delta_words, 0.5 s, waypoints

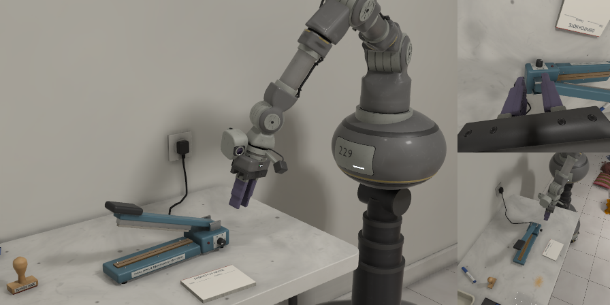R 24 574 1426, -29 95 -4, -55 -20 -81, 27. Camera 706, 0 30 95, 100 0 0

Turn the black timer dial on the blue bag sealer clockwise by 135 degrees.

R left 15 down 39 near 19 tipnear 5 cw 15 tipleft 1
